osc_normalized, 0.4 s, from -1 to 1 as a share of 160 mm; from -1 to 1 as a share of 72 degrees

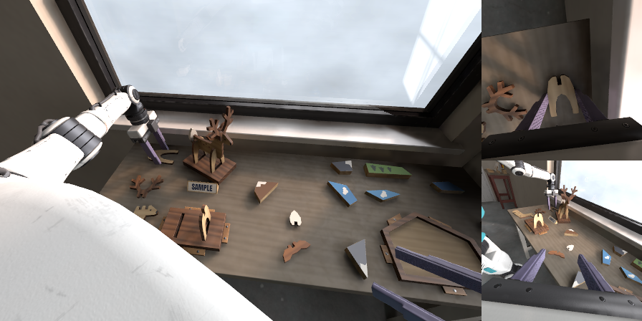R 374 -113 199, 22 82 -53, 97 -26 0, 83. L 433 650 14, 8 -14 -99, 88 47 0, 69. Base. Head 35 46. Camera 136 46 589, 57 40 -72, 57 -82 0

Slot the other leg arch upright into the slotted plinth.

[0.000, 0.000, 0.000, 0.000, 0.000, 0.000, -0.29, -0.005, -0.003, 0.097, -0.005, 0.001, 0.007, 0.13, 0.000, 0.000, 0.000, 0.000, 0.000]
